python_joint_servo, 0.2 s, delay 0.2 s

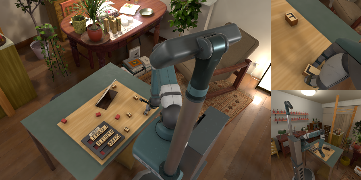R joints 42 62 127 -33 38, 367 -229 31, 17 35 -92, 28 -91 -29, 11, tips 15 27 125, 15 64 126, 6 43 74. Torso joints 800. Base. Camera -179 559 1247, 45 -53 -72, -75 -66 3
arm.servo_j([0.726, 1.086, 2.209, -0.579, 0.672])
arm.gripper.move(0.011)
arm.move_thumb(0.015, 0.027, 0.125)
arm.move_index(0.015, 0.064, 0.126)
arm.move_middle(0.006, 0.043, 0.074)
torso.move(0.800)
base.move(0.000, 0.000, 0.000)

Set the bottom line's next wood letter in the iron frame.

arm.servo_j([0.721, 1.012, 2.252, -0.537, 0.653])
arm.gripper.move(0.000)
arm.move_thumb(0.015, 0.034, 0.124)
arm.move_index(0.016, 0.059, 0.125)
arm.move_middle(0.006, 0.043, 0.069)
